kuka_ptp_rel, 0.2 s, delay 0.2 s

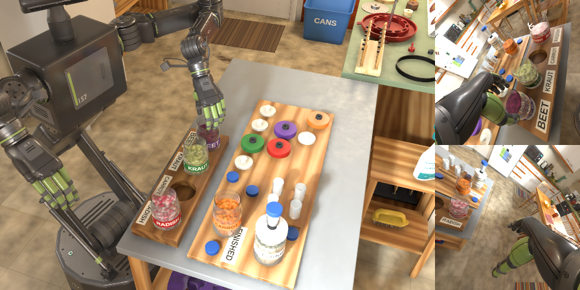R joints 53 83 -12 128 87 -97 39, 359 -351 281, 0 0 -100, 100 0 0, 96, tips 15 -12 123, 21 106 124, 4 106 125, -13 107 122, -28 104 102. L joints 95 66 -89 134 70 -64 44, 397 168 147, 0 0 -100, -87 50 0, 68, tips 16 -6 124, 22 -88 126, 4 -90 126, -13 -84 121, -28 -83 109. Torso joints 377. Base. Camera 1018 -668 991, -42 61 -68, 83 56 0

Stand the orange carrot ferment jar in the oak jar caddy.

R: PTP_REL {A1 -1.42, A2 1.24, A3 0.27, A4 0.39, A5 0.24, A6 1.63, A7 0.06}
L: PTP_REL {A1 -0.17, A2 -8.12, A3 -0.58, A4 -7.33, A5 -0.28, A6 0.82, A7 -0.89}
L: GRIP(89.7)
L: SET_thumb({thumb_x 0.0, thumb_y -2.7, thumb_z 0.5})
L: SET_index({index_x 0.0, index_y 3.5, index_z 0.2})
L: SET_middle({middle_x -0.1, middle_y 5.6, middle_z -0.7})
L: SET_little({little_x -0.2, little_y -1.6, little_z -1.1})
SET_torso({t1 3.1})
